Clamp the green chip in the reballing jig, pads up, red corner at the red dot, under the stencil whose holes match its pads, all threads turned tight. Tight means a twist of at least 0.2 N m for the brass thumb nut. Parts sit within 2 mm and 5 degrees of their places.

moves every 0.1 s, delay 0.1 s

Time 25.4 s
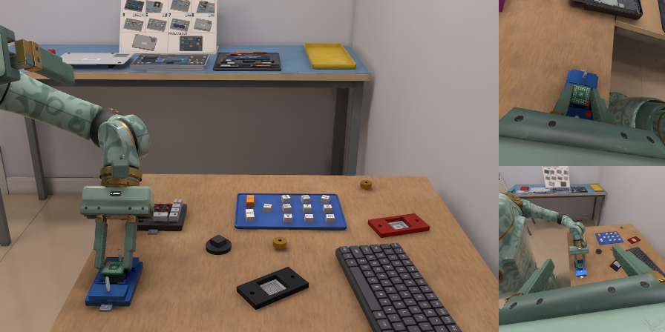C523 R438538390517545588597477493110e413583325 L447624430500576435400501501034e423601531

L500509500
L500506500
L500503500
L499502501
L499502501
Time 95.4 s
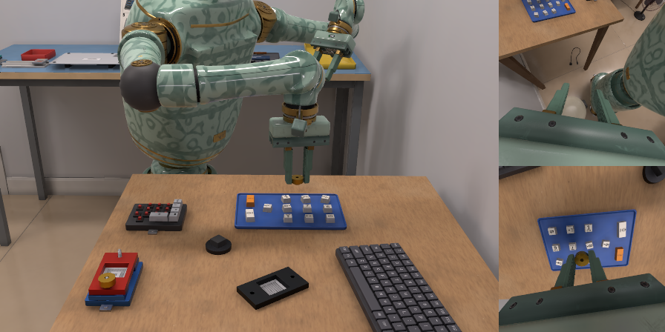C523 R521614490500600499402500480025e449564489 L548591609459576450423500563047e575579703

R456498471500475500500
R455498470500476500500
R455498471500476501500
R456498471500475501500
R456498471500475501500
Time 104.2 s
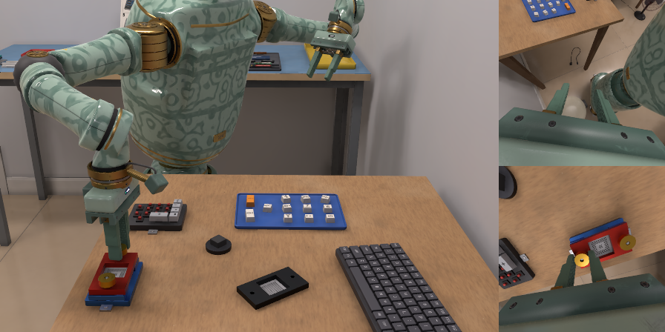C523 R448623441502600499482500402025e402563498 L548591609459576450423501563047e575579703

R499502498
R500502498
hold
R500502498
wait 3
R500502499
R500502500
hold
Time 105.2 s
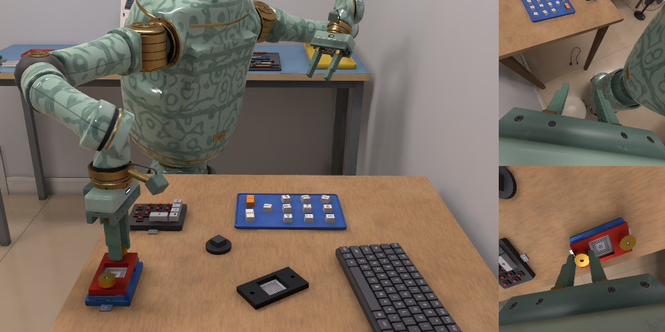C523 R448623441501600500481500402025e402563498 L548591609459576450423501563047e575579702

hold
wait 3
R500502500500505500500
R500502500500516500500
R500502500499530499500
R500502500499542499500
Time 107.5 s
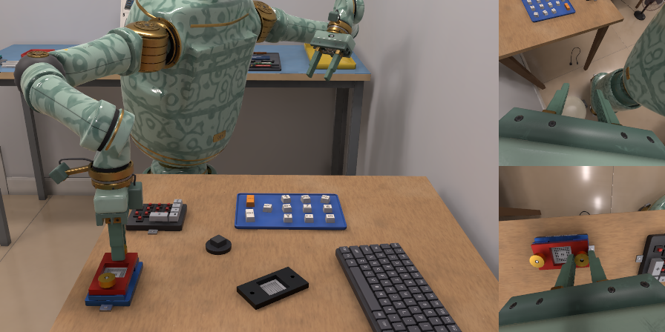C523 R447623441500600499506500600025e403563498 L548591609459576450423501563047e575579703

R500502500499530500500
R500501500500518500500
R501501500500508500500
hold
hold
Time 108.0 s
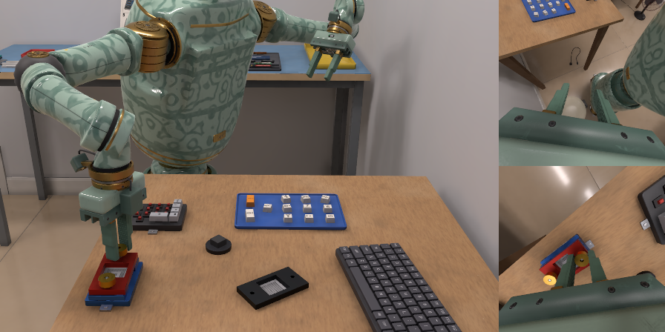C523 R447623441500600499545501589024e403563498 L548591609459576450423501563047e575579703

R500500500500493500510
R500499500500483499500
R500499500500469500500
R500499500500457500500
R500500500501450500500
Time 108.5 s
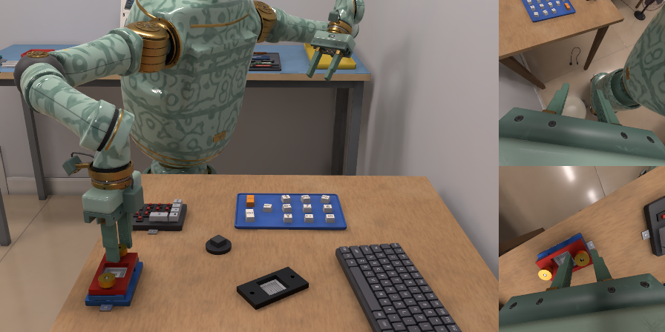C523 R448623441501600499512501599034e402563498 L548591609459576450423501563047e575579703

R500499500501447501500
R500499501500446501500
R499500501500446500500
R499500500500446500500
R500499500500446500500
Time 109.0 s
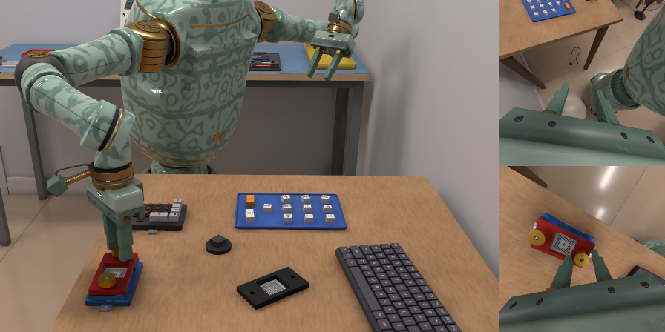C523 R447623441501600500423501564034e402563498 L548591609459576450423501563047e575579703

R500499500500446501500
R500499500500447501500
R500500500500447500500
R499500501501446500500
R499500501501446501500
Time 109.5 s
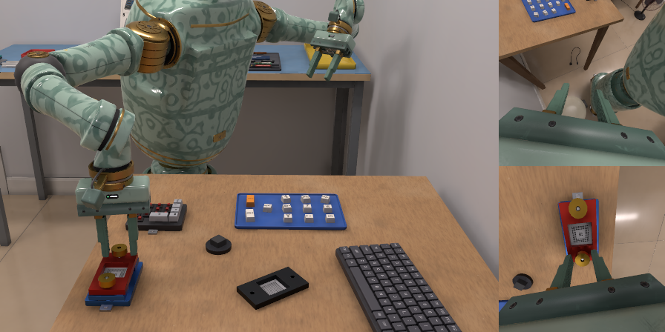C523 R447623441501600499405501469034e402563498 L548591609459576450423500563047e575579703

R500499500500446500500
R500499500500446500500
R499500500500446500500
R500500500500446501500
R500499500500446501500
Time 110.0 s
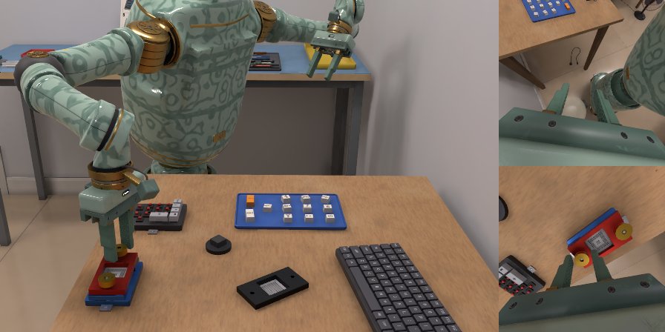C523 R447623441501600499477500403034e402563498 L548591609459576450423500563047e575579703

R500499501501446500500
R499500501501447500500
R500500500500446500500
R500499500500447501500
R500499500500456501500
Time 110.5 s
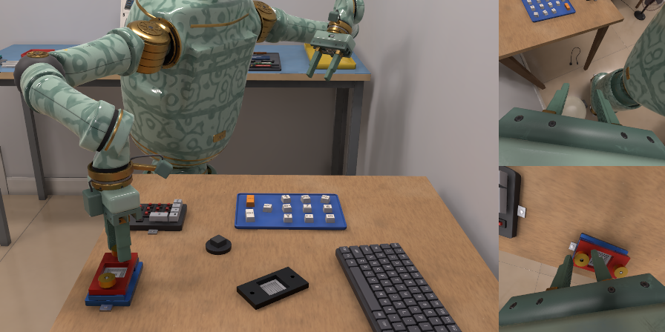C523 R448623441501600499570499429034e402563498 L548591609459576450423500563047e575579703

R500500500500467500500
R499500501500481500500
R499499501
hold
hold
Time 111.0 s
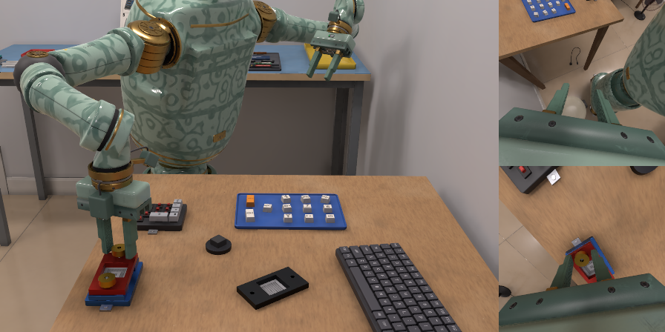C523 R447623441501600499593499463034e402563498 L548591609459576450423500563047e575579703

hold
hold
hold
R499500500
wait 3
R500499500500506500482
R500499500500518500500
R500500500500531500500
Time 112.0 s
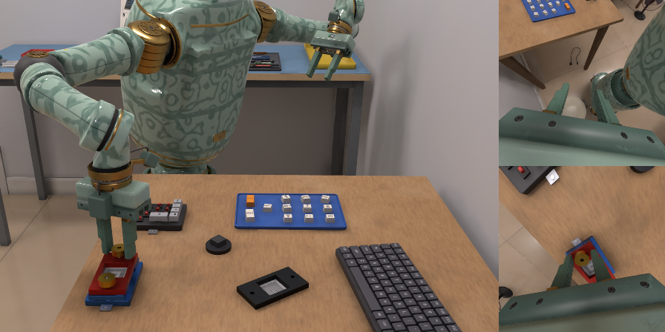C523 R447623441500600499590499456025e402563498 L548591609459576450423500563047e575579703

R500500500500544499500
R500500500500551499500
R500500500500553499500
R500500500499554500500
R500500500499554500500
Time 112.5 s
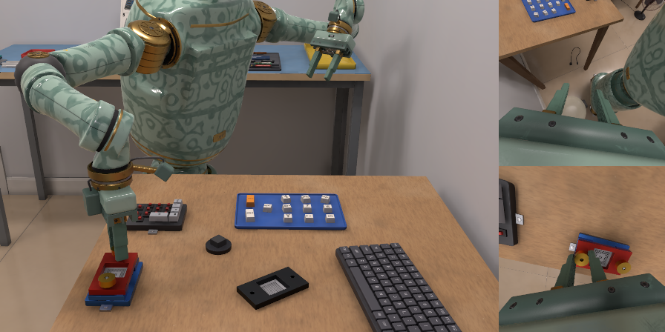C523 R447623441501600500525500403025e403563498 L548591609459576450423501563047e575579703

R500499500499554499500
R500499500499554499500
R500499500500554499500
R500499499500554500500
R500499499499554500500
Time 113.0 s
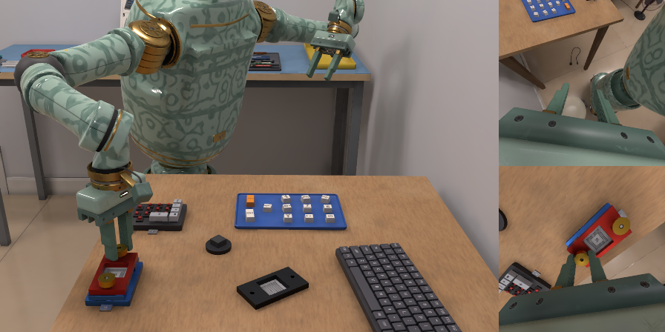C523 R447623441501600501431501428025e403563498 L548591609459576450423500563047e575579703

R500499499499553500500
R500499500499553499500
R499499500499554499500
R499499500500554499500
R500499500500554499490
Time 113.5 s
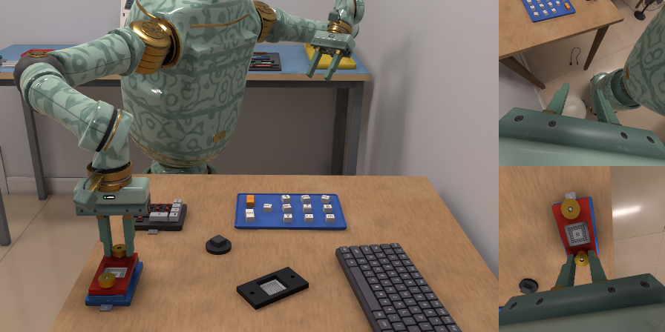C523 R447623441501600500402501520024e402563498 L548591609459576450423500563047e575579703

R500499500500554499500
R500499500500554499500
R499499500500554499500
R499499500499554499500
R499499500499553500500
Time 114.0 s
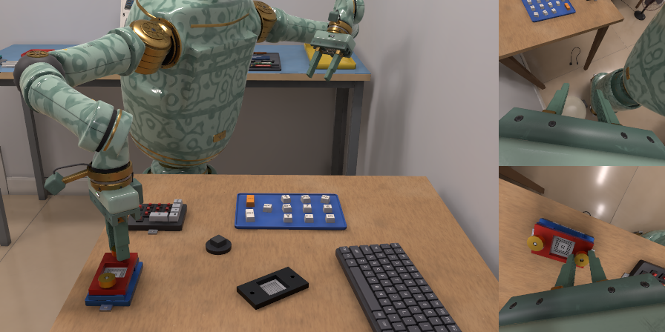C523 R447623441502600500466501594024e402562498 L548591609459576450423500563047e575579703

R499499500499552500500
R499499500499545499500
R499499500499532499500
R499499500500518500500
R499499500500507500500
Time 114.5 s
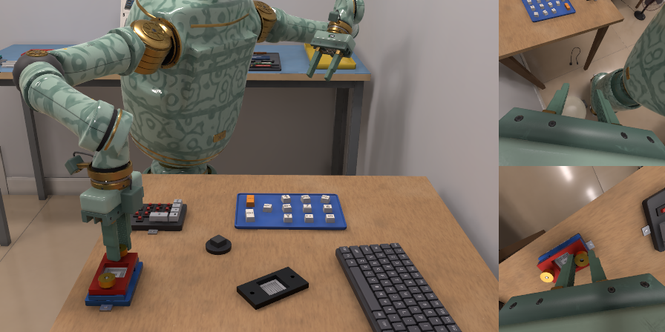C523 R447623441502600499541501591024e402562498 L548591609459576450423500563047e575579703

hold
hold
R499499500500499500511
R500499500500493501500
R500498500501484502500
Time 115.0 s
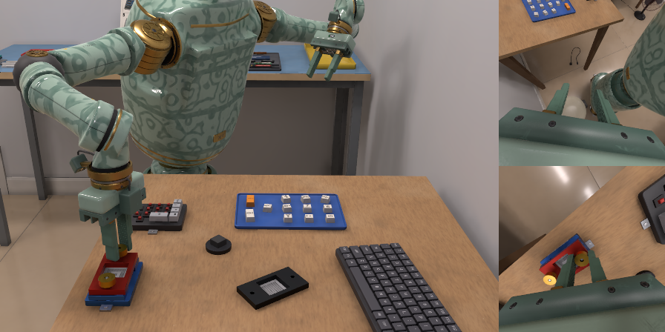C523 R447623441501600499541501591035e402562498 L548591609459576450423500563047e575579703

R501499500501469501500
R500500500500456500500
R500500501500450500500
R500499501501447501500
R500499501501446501500
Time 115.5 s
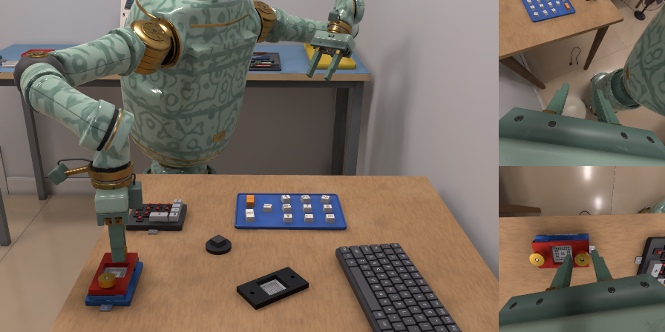C523 R447623441500600500464500593035e403563498 L548591609459576450423501563047e575579703

R500500500500446500500
R499499500500446500500
R499499500500446500500
R500500500500446500500
R500500501501446501500
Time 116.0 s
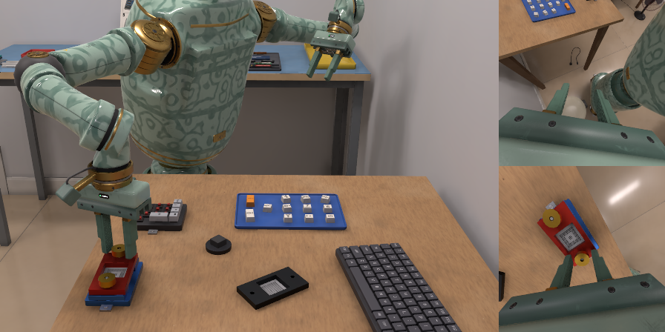C523 R447623441501600499402501518035e402563498 L548591609459576450423500563047e575579703

R500499501501447501500
R500499500500446500500
R499499500500446500500
R499500500501446500500
R500500500501446500500
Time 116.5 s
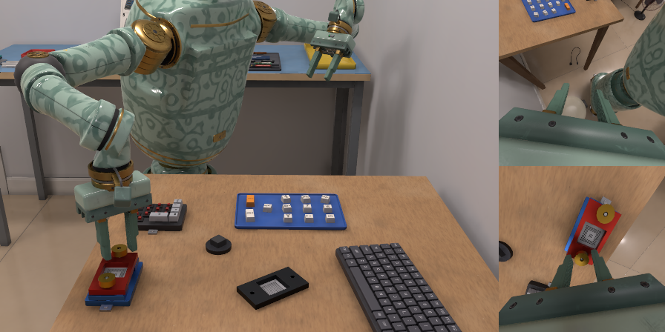C523 R447623441500600500432500426035e403563498 L548591609459576450423501563047e575579703

R500500500500446500500
R500499501500446500500
R500499501501447501500
R500499500501447501500
R499500500500446500500
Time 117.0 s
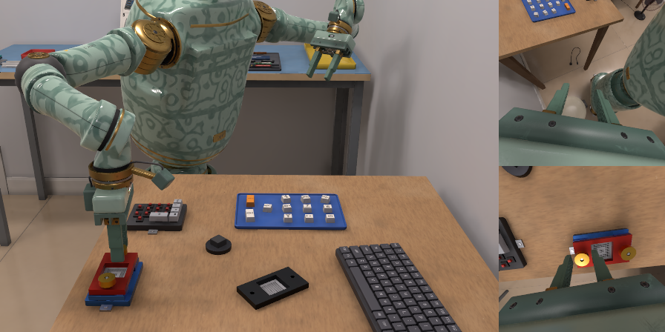C523 R448623441500600500527500404035e403563498 L548591609459576450423500563047e575579703

R499499501500446500500
R499499501501448500500
R500500500501456501500
R500500500500468500481
R500499500500493500500
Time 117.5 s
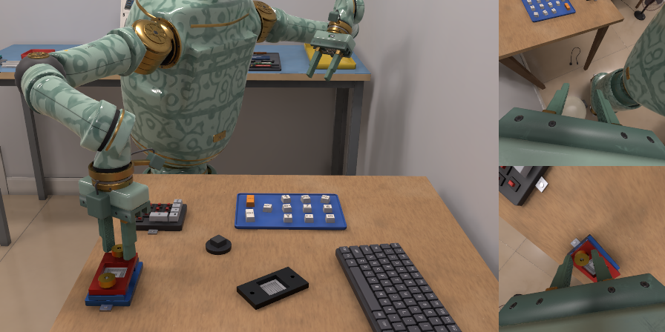C523 R448623441500600500590500457030e403563498 L548591609459576450423500563047e575579703

R499499500500518500500
R500499500500538500500
R500499500500549500500
R500499500499553499500
R500499500499554499500
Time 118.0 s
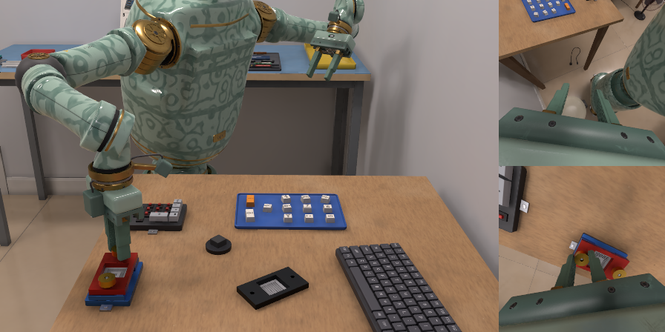C523 R447623441500600500543500410024e403563498 L548591609459576450423501563047e575579703

R500499500499554499500
R500499500499555500500
R500499500499555500500
R500499500499554500500
R500499500499554499500
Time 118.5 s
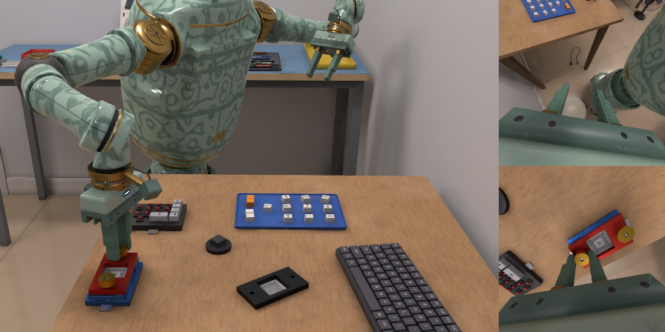C523 R447623441500600501446501416024e403563498 L548591609459576450423500563047e575579703

R500499500499554499500
R500499500499554500500
R500499500499554500500
R500499500499554499500
R500499500500554499500
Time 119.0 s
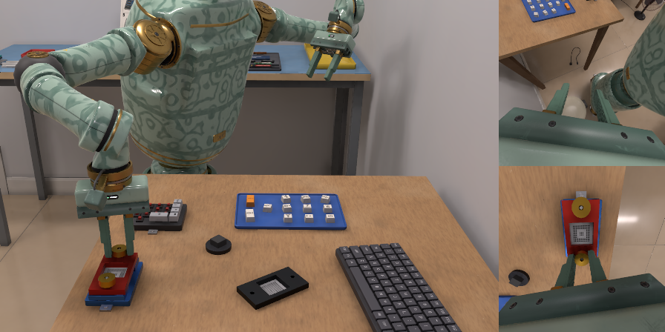C523 R447623441502600500400502502024e402562498 L548591609459576450423500563047e575579703

R500499500500554499500
R500499500500554499500
R500499500500554499500
R500499500499554499500
R500499499499554499500
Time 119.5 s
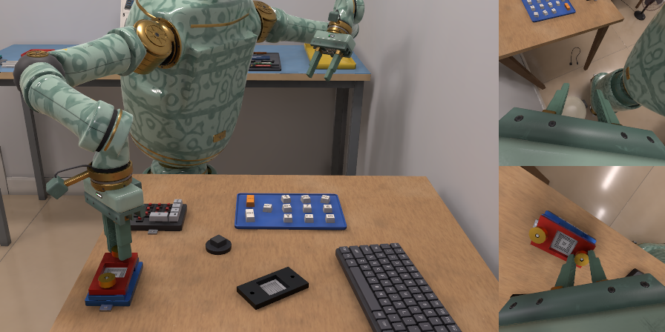C523 R448623441501600499449501586024e402562498 L548591609459576450423500563047e575579703

R500499499499554499500
R500499499499554499500
R500499499499550499500
R500499500499538500500
R500499500499525500500
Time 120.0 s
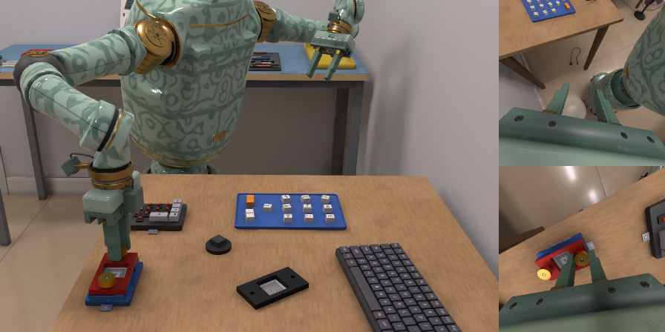C523 R447623441501600499537501593024e402563498 L548591609459576450423500563047e575579703

R500499500499513500500
hold
hold
R500499500499499500511
R499499500499493500500
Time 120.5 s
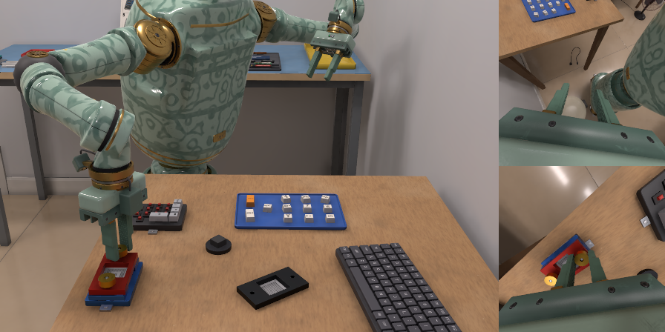C523 R448623441501600499547501588035e402563498 L548591609459576450423500563047e575579703

R499499500500484500500
R500499500501470500500
R500500500500458501500
R500500501500451501500
R499499501500448501500
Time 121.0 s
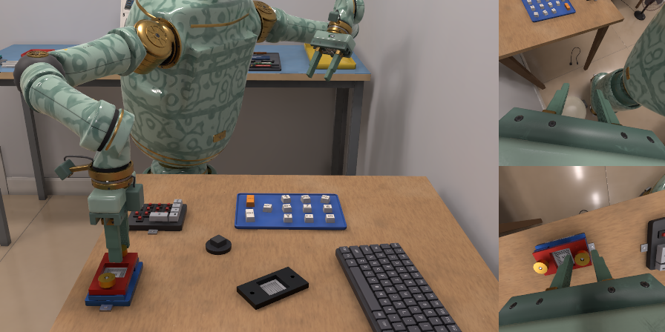C523 R448623441501600499488501599035e402562498 L548591609459576450423500563047e575579703

R499500500500448501500
R500500500500448500500
R500499500500448500500
R500499500500448501500
R500499500500447501500
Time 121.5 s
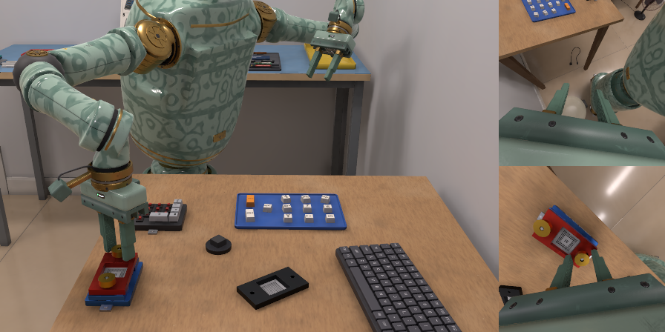C523 R448623441501600498411502545035e402562498 L548591609459576450423500563047e575579703

R500500501500447501500
R499500501500448501500
R499499500500448501500
R500499500501448500500
R500499500501448500500
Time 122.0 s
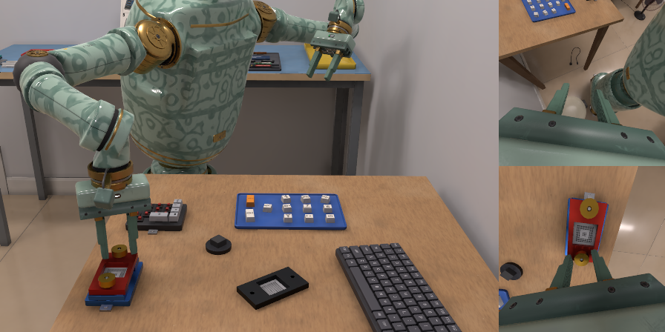C523 R447623441501600499413501450035e402562498 L548591609459576450423500563047e575579703

R500500500500447501500
R500500501500447501500
R500500501500448501500
R499499500500448501500
R499499500500447501500
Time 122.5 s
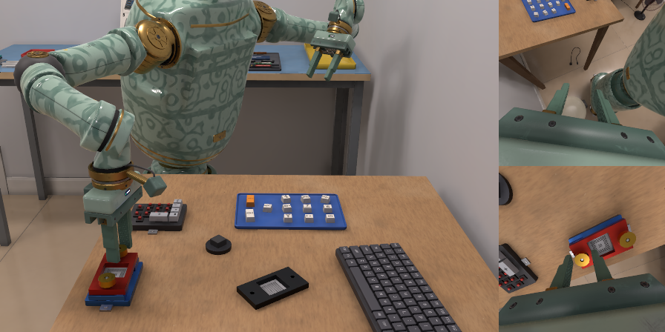C523 R447623441500600499494499400035e402563498 L548591609459576450423500563047e575579703

R500499500501449500500
R500499500501457500500
R500500500500469500481
R499500501499493500500
R500499500499518500500
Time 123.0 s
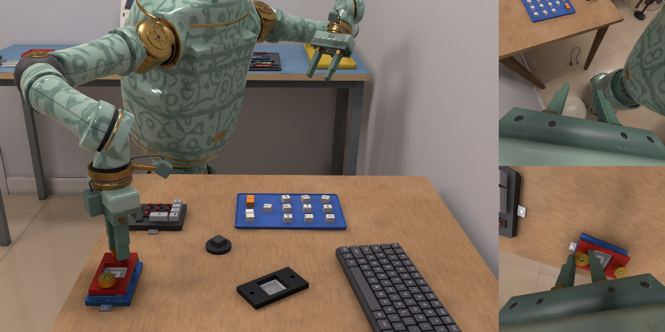C523 R447623441501600499554499416024e402562498 L548591609459576450423500563047e575579703

R500499500500537499500
R500499500500548499500
R500499500499552499490
R500499500499552499500
R500499500499552499500
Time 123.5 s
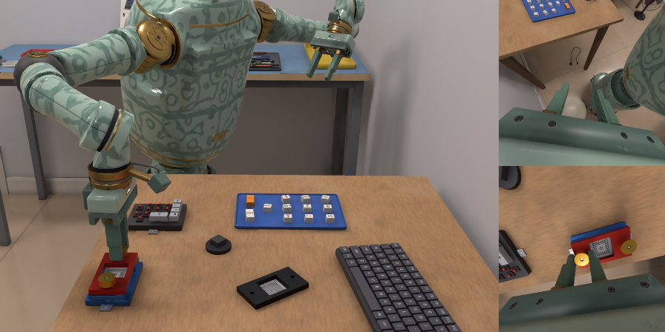C523 R447623441501600499463500407024e402563498 L548591609459576450423500563047e575579703

R500499500499552499500
R500499500499552499500
R500499500499552499500
R500499500499553499500
R500499500499553499500
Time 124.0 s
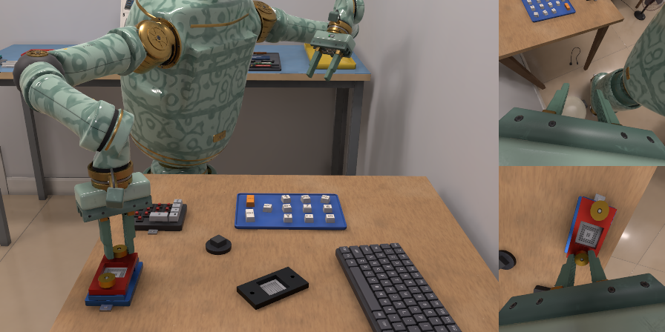C523 R447623441501600499405500470024e402562498 L548591609459576450423500563047e575579703

R500499500500552499500
R500499500500552499500
R500499500499553499500
R500499500499552499500
R500499500499552498500
